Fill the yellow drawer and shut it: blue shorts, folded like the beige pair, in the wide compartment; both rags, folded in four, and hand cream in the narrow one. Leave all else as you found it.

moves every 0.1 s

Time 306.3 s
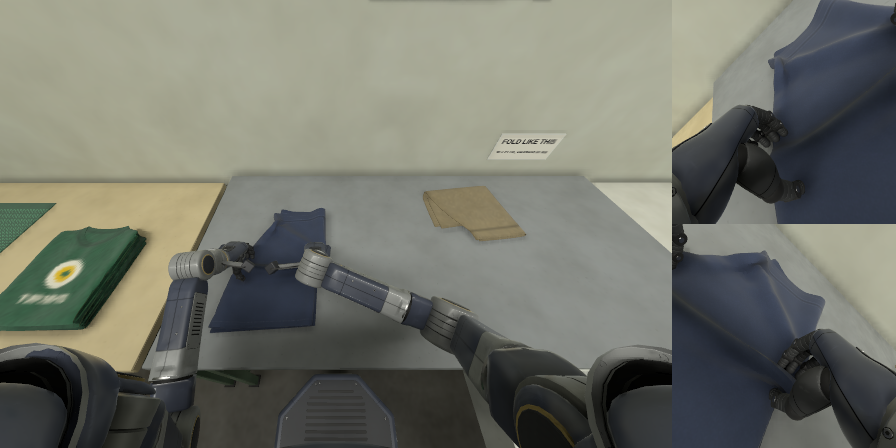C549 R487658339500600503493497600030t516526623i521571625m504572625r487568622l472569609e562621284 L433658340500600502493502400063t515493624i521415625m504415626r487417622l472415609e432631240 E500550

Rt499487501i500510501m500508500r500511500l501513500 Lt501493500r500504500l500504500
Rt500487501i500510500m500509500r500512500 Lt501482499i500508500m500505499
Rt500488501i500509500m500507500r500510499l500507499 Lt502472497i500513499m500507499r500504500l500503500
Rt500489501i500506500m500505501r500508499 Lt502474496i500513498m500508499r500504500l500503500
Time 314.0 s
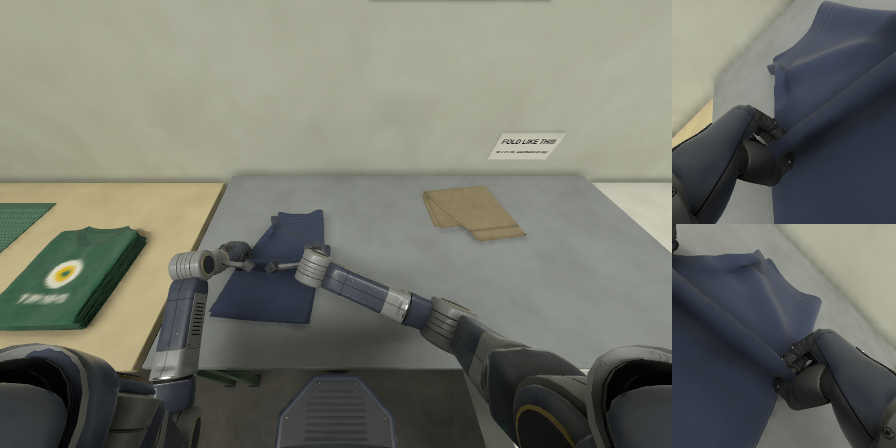C549 R487658339500600503493497600004t517542622i521561625m504561625r487557622l473558609e562621284 L433658340501600502492502400004t517457621i522438625m504438625r487443622l472441609e432631240 E500550

R501492497498500500500 L499490498l500501500
R501485498t501521490m500492497r500498499l500499500 L499484498499500501500
R501481498499501500500i498484494r500497499l500498500 L500480499
R501480498 L500480499i499516494
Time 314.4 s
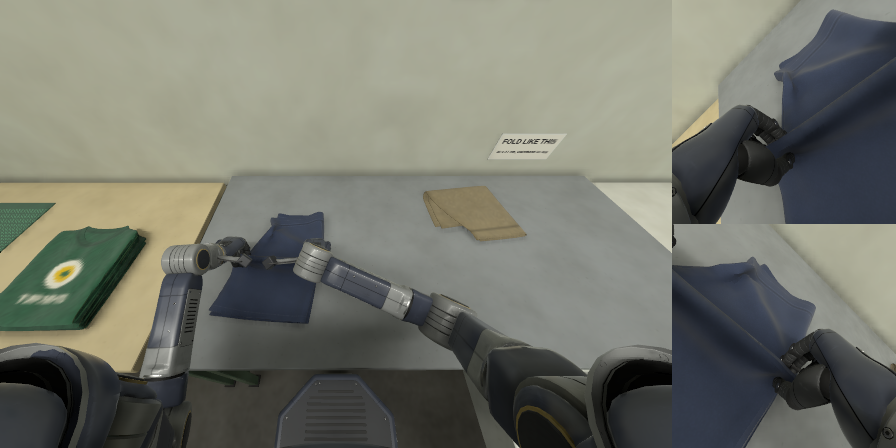C550 R487651338500600501494499600003t517542622i521560625m504560625r487555622l472556609e561620285 L433651340500600501492501400004t517457622i521438625m504439625r487444622l472442609e428630241 E500550

R501480499501500500500 L500480498501499500500t501481491
R501481499502500500500 L500480498502499500500m501508497
R501481499502500500500m501492497 L500480499502500500500
R501480499502500500500e499493509 L500481499502500500500
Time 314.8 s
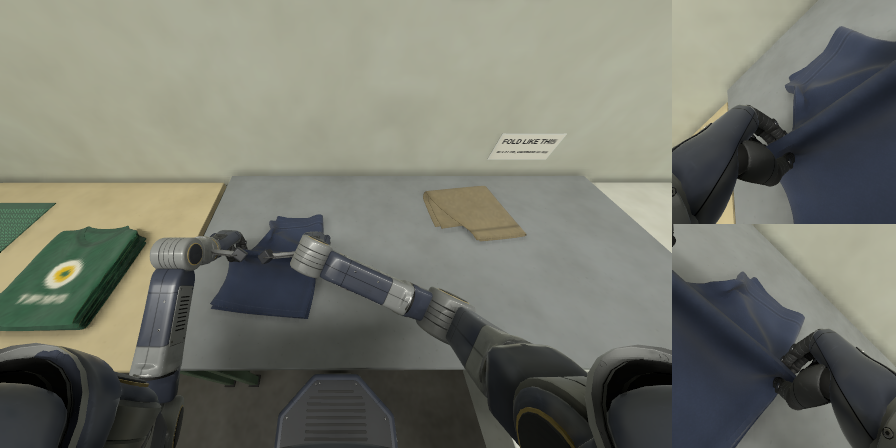C550 R487643338500600503494497600003t517542622i520560625m504559625r487555621l473556609e560618287 L433643340500600504493504400003t517457622i521439625m504439625r487444622l472442609e424628243 E500550

R501480499502500500500 L500481499502500500500r500501500
R502482499502500500500t502521490 L501481498502500500500
R501483498502500500500 L501482499502500500500e488494505
R501484498 L501484499
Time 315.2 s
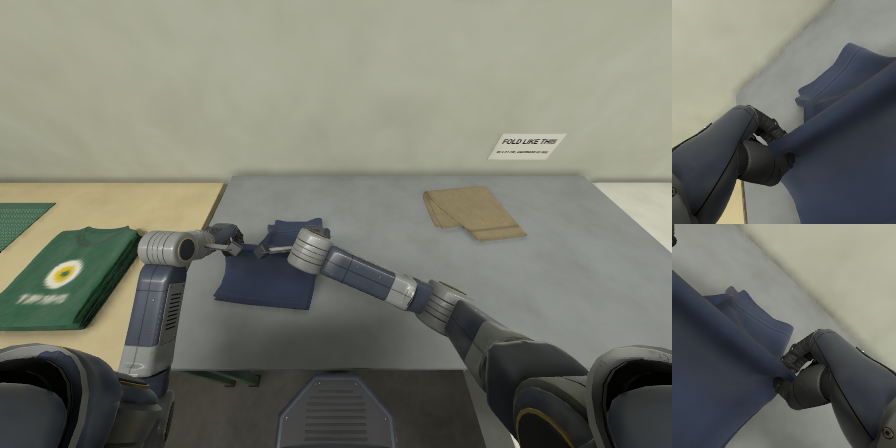C550 R487636338500600506494494600003t517542622i520560625m504559625r487555621l473556609e560615290 L433635340500600506493506400003t517457622i521438625m504439625r487445622l472442609e420627245 E500550

R501487499501500500500 L500487499501500500500
R501490500501500500500 L500490499
L501495498501500500500
R502498499 L501498499
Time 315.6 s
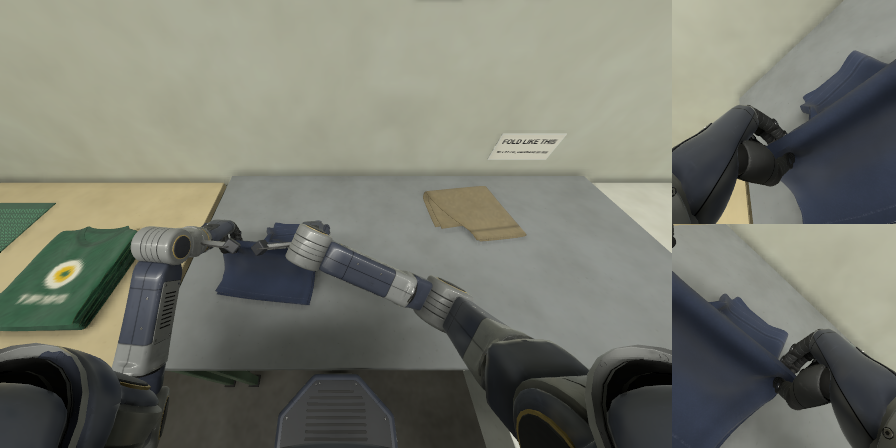C550 R487632338500600507493493600003t517542622i520560625m504559625r487555621l473556609e559614292 L433632339500600507493507401003t517457622i521438625m504439625r487445622l472442609e418626246 E500550

L501499499
hold
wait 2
R501493498502500500500 L500493498501500500500
R501486498503500500500 L500487498502500500500
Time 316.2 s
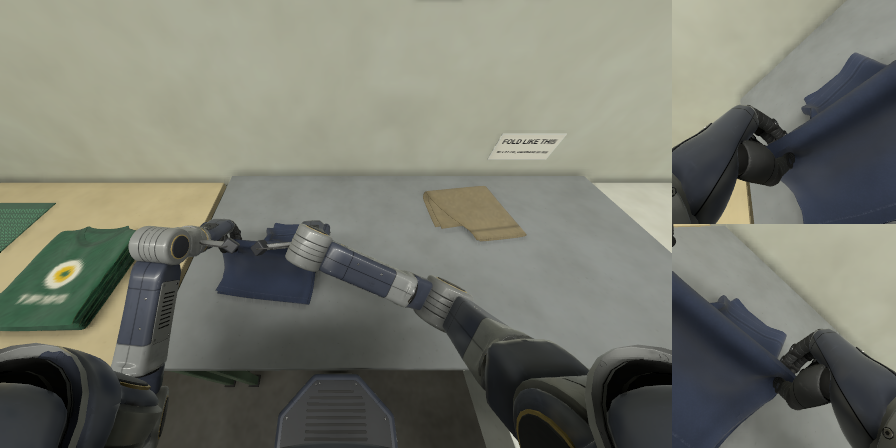C550 R487630338500600509493491599003t517542622i520560625m504559625r487555621l473556609e559614292 L433630339500600508493508401003t517457622i521438625m504439625r487445622l472442609e418625246 E500550

R501479498504500500500 L501480497504500500500
R501475498505500500500 L501474497505500500500
R501472498505500500500e497489511 L500472496505500501500
R501472498506500500500e497488512 L501472496505500500500
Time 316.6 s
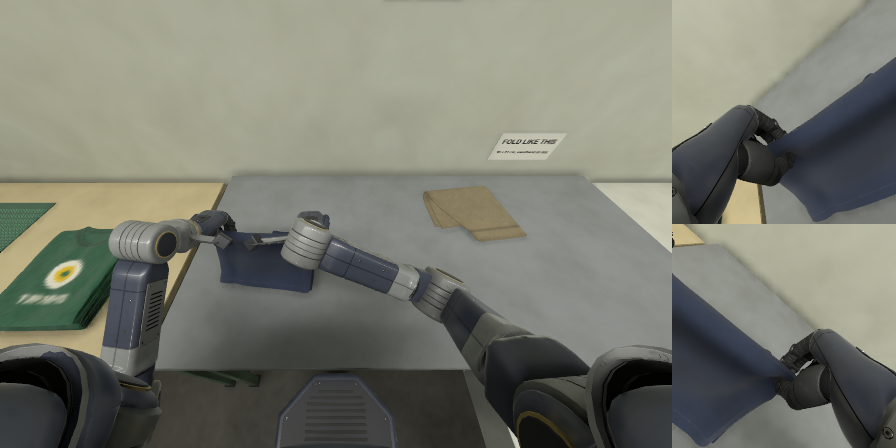C550 R487620338500599516493484599003t517542622i520560625m504559625r487555621l473556609e558611295 L433620339500599515493515401003t517457622i521438625m504439625r487445622l472442609e415624248 E500550

R502472498506500500500 L501473496506500500500
R502473498505500500500 L501473496506500500500
R502472498505500500500 L502472496506500500500e486490507
R503472497506500500500 L503471496506500500500l500501500e485489508
